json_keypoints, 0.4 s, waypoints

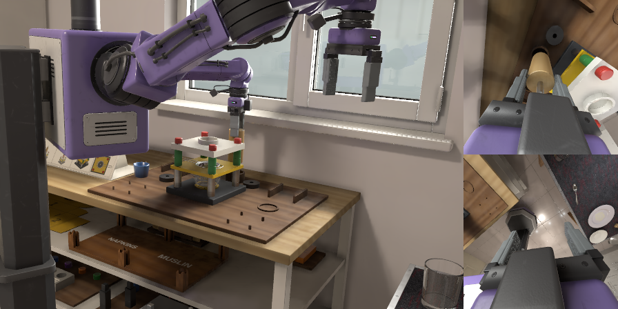R 451 -400 419, 0 0 -100, 0 -100 0, 94. L 648 281 194, 0 -1 -100, -76 -65 0, 53. Base. Camera -255 -1058 515, 54 81 -24, 84 -54 4
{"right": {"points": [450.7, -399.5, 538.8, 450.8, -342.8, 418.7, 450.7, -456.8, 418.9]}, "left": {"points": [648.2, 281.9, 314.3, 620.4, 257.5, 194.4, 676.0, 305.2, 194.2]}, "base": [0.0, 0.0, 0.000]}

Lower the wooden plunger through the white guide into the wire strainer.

{"right": {"points": [450.2, -399.7, 539.1, 450.5, -343.0, 419.0, 450.4, -457.0, 419.2]}, "left": {"points": [598.7, 260.0, 440.6, 574.7, 239.2, 320.6, 623.3, 279.7, 320.6]}}
